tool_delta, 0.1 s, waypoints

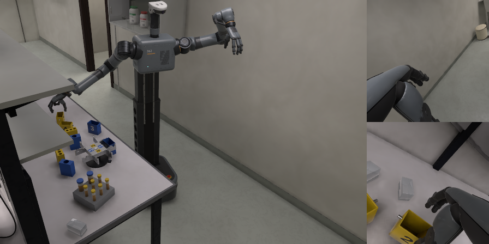R -844 1117 1873, 0 100 0, -97 0 -24, 71, tips 17 3 124, 27 90 125, 6 90 124, -13 40 66. L 335 579 1832, 0 100 0, -44 0 90, 96, tips 17 13 122, 29 -106 123, 6 -107 125, -18 -107 121. Base. Camera 1238, 3 53 85, 100 -6 0

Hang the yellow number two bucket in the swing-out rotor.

R503497531501500501472t500515500i499485500m500485500r500500500 L501499500 B500500500
